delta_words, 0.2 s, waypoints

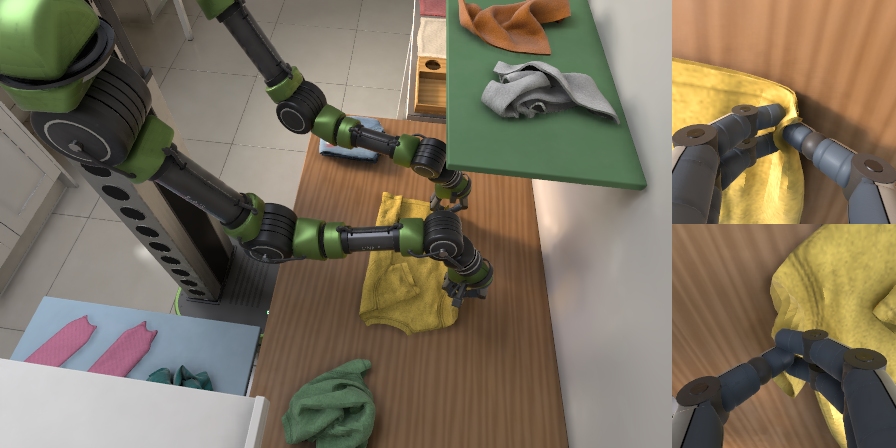R 293 878 337, 11 99 -2, -90 11 42, 0, tips 0 -2 140, 12 2 144, -12 7 145. L 311 943 605, 8 100 -1, 99 -8 -12, 0, tips 0 7 143, 12 -7 144, -12 -8 144. Base. Camera 1766, 0 86 51, 100 0 0

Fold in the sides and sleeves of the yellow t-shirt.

R left 20 up 8 away 4 tipnear 1 tipright 3t500512493i500490494m500485493 L left 4 up 4 away 1 tipnear 1 tipright 3t500482490i500514494m500514494 B500500500
